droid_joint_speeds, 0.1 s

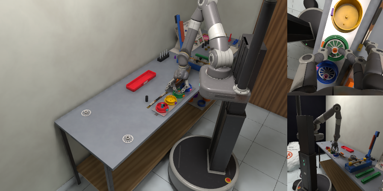R joints 71 46 22 137 -38 13 -8, 283 -181 854, 2 24 -97, 97 -24 -4, 19, tips 0 -23 176, 30 95 176, 0 19 178, -30 94 176. Torso joints 876. Base. Camera 299 1282 1949, 14 -77 -62, -98 -18 0

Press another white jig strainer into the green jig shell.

[0.00, 0.00, 0.00, 0.00, 0.00, 0.00, 0.00, 0.86, 0.000, -0.017, 0.006, 0.000, 0.000, 0.000, 0.000, 0.019, 0.002, 0.000, 0.000, 0.000, 0.000, 0.000, 0.000, 0.00]
